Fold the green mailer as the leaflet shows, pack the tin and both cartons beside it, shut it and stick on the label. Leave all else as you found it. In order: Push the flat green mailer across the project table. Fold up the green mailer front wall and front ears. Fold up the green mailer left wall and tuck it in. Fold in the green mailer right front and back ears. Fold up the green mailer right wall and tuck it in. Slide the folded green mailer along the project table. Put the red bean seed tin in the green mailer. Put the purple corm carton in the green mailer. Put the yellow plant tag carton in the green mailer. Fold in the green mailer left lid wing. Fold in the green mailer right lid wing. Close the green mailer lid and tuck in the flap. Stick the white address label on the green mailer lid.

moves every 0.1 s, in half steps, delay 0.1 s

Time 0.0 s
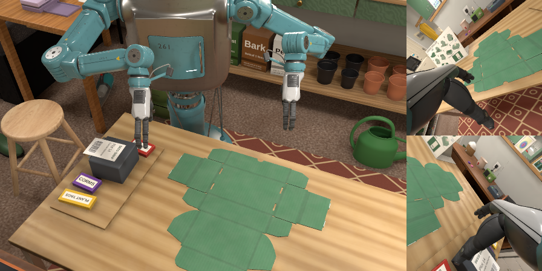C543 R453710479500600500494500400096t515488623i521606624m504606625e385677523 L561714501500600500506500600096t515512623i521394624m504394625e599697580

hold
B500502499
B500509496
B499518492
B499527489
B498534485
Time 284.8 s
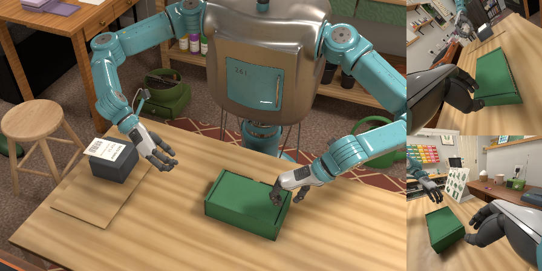C543 R470708452569572510515500401023t515528624i521565625m504566625e419676541 L553721419497600503600503494028t515475624i521432625m504431625e636680456

R453484536 L516496470494538495500
R456486533 L513498471494534495500
R471490520 L508498482497522497500
R490498507 L503500493
hold
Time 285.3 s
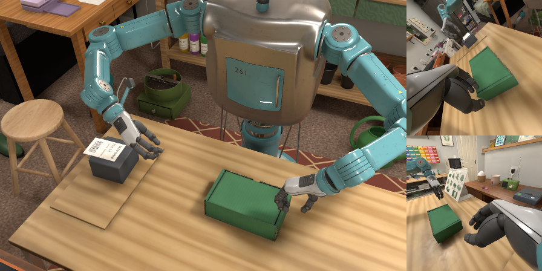C543 R462705458569572510515500401023t515528624i521565625m504566625e416675548 L556720415500600500596501473028t515475624i521432625m504431625e630680453

hold
R500500500
hold
R496502498498500504500
R488508492494502508500
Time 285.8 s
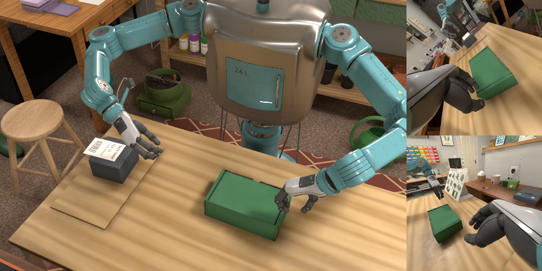C543 R462705458568573510515500401023t515528624i521565625m504566625e416675548 L556720415500600500596500473028t515475624i521432625m504431625e630680453

R479512488489504515500
R470516484485504519500
R463518481481504527500
R452520476478504534500
R442518473474504539500e497490507
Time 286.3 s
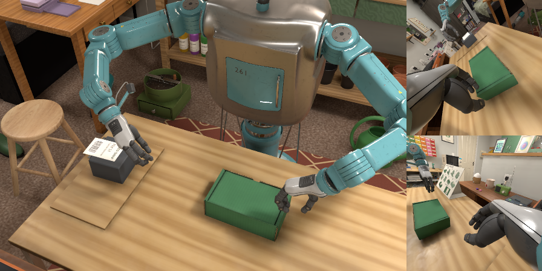C543 R453710452552585496513488402023t515528624i521565625m504566625e416675549 L556720415500600500596500474028t515475624i521432625m504431625e630680453

R432516471468504545500
R425510468465502552500
R420506468464500559500
R415496470462496564500
R412486471460494572500
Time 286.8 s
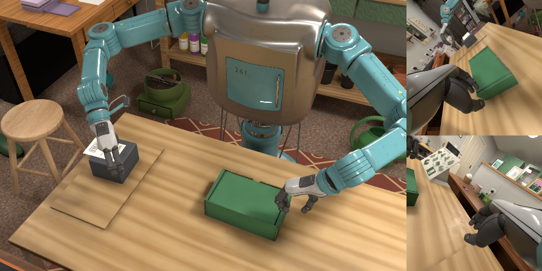C543 R431713443507594467525466409023t515528624i521565625m504566625e415673552 L556720414500600500596500474028t515475624i521432625m504431625e630680453

R413474473458492578500
R420464477458488582500
R430454481460484587500
R440446486460480592500e496492514
R456440491463476595500
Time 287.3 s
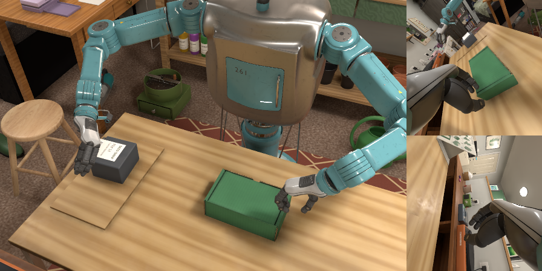C543 R409701436453558433563468429023t515528624i521565625m504566625e414673556 L556720415500600500596500474028t515475624i521432625m504431625e630680453

R473438496464472598500
R495444502468468600500
R511454509470464603500
R528458515472460604500e498500519
R538464517473458602500e499498513
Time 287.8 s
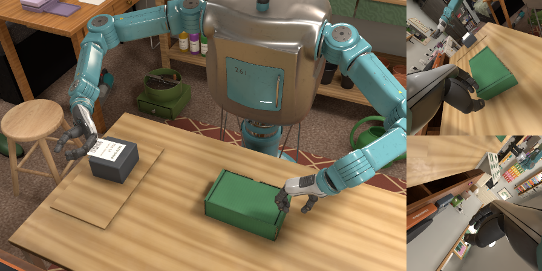C543 R409684436458487410586524456023t515528624i521565625m504566625e413671561 L556720415500600500596500474028t515475624i521432625m504431625e630680453

R547468517475454598500e498492504
R549474518476450597500e498486499
R546494525483448595500e499486497
R537516535491448593500e499486497
R527536543497450589500e499486497
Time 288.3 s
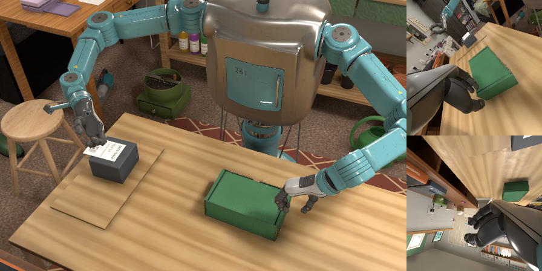C543 R424680443528461412552583480023t515528624i521565625m504566625e413668561 L556720414500600500596500474028t515475624i521432625m504431625e630680453

R511552547506452584500e499486497
R494560552512454580500
R476566557517456574500
R463566562522460567500
R451560563526466563500
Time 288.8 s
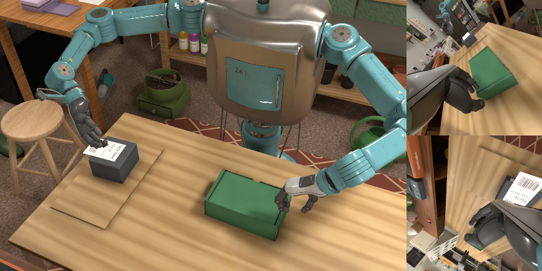C543 R423697458574507433489599499023t515528624i521565625m504566625e412664561 L556720415500600500596500474028t515475624i521432625m504431625e630680453

R444552565527470556500e500492500
R440544565530474549500e501496498
R438536564531478543500
R439524560529482537500
R446518556527486532500
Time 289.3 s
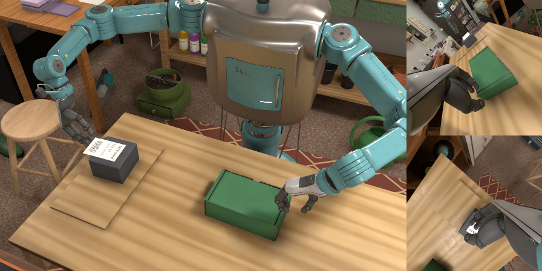C543 R407710476573555459447583515023t515528624i521565625m504566625e412662561 L556720414500600500596500474028t515475624i521432625m504431625e630680453

R452512548525490527500
R459508543521492521500
R467502533517494516500
R477502527512496512500
R486500516508498506500
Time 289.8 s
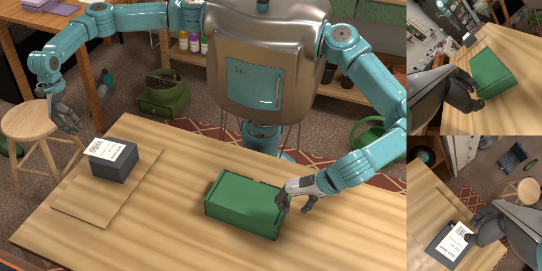C543 R396712488564573475431568524023t515528624i521565625m504566625e412660561 L556720415500600500596500474028t515475624i521432625m504431625e630680453

R492500507505498502500
hold
hold
hold
R507532499
R513566500499500502500
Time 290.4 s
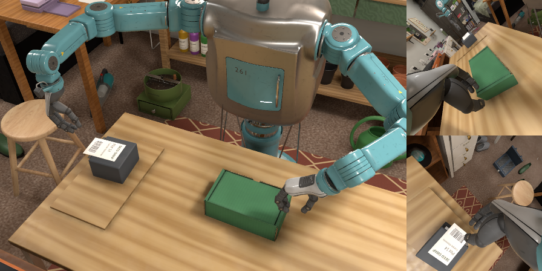C543 R395713489563574477430567525023t515528624i521565625m504566625e412661560 L556720415500600500596500474028t515475624i521432625m504431625e630680453

R516582499
R520574496
R526548492
R528520491
R525504489
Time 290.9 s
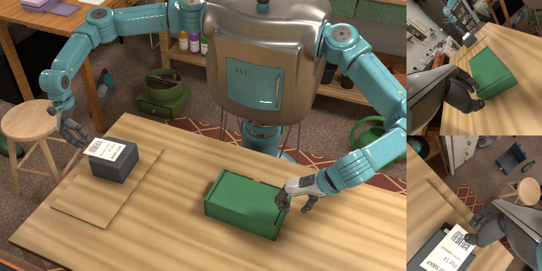C543 R400730487563575477430567525023t515528624i521565625m504566625e413665561 L556720415500600500596500474028t515475624i521432625m504431625e630680453

R519500493
R511500496
hold
hold
Rt500503500i500497500m500497500
Rt500505500i500495500m500495500
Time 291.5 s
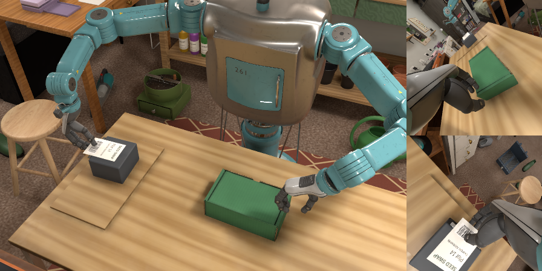C543 R404730486563575477430567525021t515529624i521565625m504565625e413665561 L556720415500600500596500474028t515475624i521432625m504431625e630680453

Ri500495500m500495500
Rt500504500i500495500m500495500
Rt500504500i500495500m500495500
Rt500504500i500494500m500495500
Rt500504500i500494500m500495500
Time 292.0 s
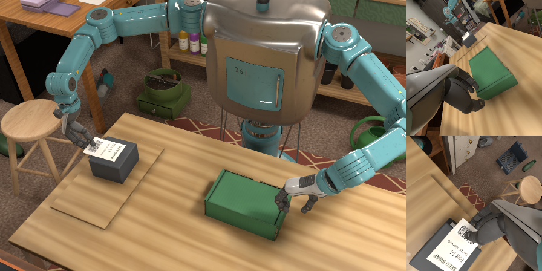C543 R404730486563575477430567525008t516535624i521558626m504558625e413665561 L556720415500600500596500474028t515475624i521432625m504431625e630680453

Rt500505500i500494500m500495500
Rt500501500m500497500
Rt501510496i499492496m500498498
R503500499t502521491i498486493m501495496
Rt503529487i498483491m501493496
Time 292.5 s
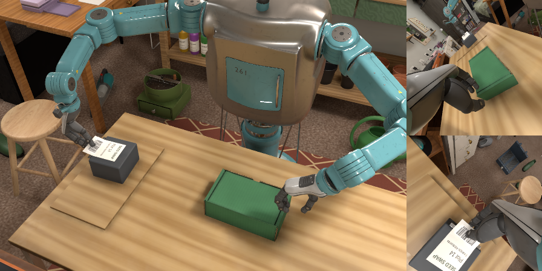C543 R404729486563574477430567525000t515538624i521551625m504552624e413665561 L556720415500600500596500474028t515475624i521432625m504431625e630680453

Rt503527488i498485493
Ri499485493
hold
hold
Rm500493496
